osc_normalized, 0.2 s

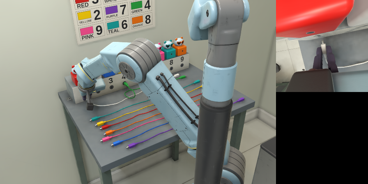R 656 216 43, 50 0 -86, 0 -100 0, 11. Base. Camera -337 468 666, 76 -39 -52, -48 -88 -5

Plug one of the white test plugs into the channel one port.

[0.036, 0.000, -0.020, 0.000, 0.000, 0.000, 1.00, 0.000, 0.000, 0.000]
